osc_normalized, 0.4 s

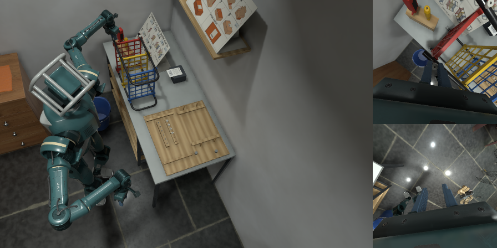R 367 -345 366, 3 -27 -96, -16 -95 26, 36. L 35 761 380, 9 16 -98, 88 -48 0, 15. Base. Camera 536 -702 1854, 6 51 -86, 98 13 14

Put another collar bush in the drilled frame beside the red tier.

[0.000, 0.000, 0.000, 0.000, 0.000, 0.000, 0.34, -0.006, 0.004, -0.050, 0.006, -0.001, 0.001, 1.00, 0.000, 0.000, 0.000]
